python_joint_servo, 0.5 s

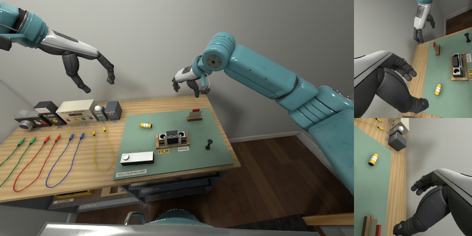R joints 86 23 -68 95 60 -73 1, 560 -28 258, 30 -16 -94, 48 88 0, 80, tips 15 -1 124, 21 94 126, 4 94 126. L joints 75 51 -28 113 87 -101 11, 443 245 364, -1 0 -100, -75 66 1, 53, tips 15 -13 124, 21 -81 125, 4 -81 126. Torso joints 342. Base. Head 2 48. Camera 135 2 557, 67 2 -74, 3 -100 0
right.servo_j([1.500, 0.396, -1.193, 1.652, 1.054, -1.269, 0.016])
right.gripper.move(0.080)
right.move_thumb(0.015, -0.001, 0.124)
right.move_index(0.021, 0.094, 0.126)
right.move_middle(0.004, 0.094, 0.126)
left.servo_j([1.305, 0.896, -0.480, 1.974, 1.516, -1.765, 0.188])
left.gripper.move(0.053)
left.move_thumb(0.015, -0.013, 0.124)
left.move_index(0.021, -0.081, 0.125)
left.move_middle(0.004, -0.081, 0.126)
torso.move(0.342)
base.move(0.000, 0.000, 0.000)
head.move(0.027, 0.832)

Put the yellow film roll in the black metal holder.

right.servo_j([1.501, 0.396, -1.193, 1.651, 1.055, -1.270, 0.015])
right.move_middle(0.004, 0.095, 0.126)
left.servo_j([1.305, 0.895, -0.480, 1.975, 1.514, -1.764, 0.189])
left.gripper.move(0.054)
left.move_thumb(0.015, -0.012, 0.124)
left.move_middle(0.004, -0.082, 0.125)
base.move(-0.001, 0.000, -0.060)
head.move(0.030, 0.832)
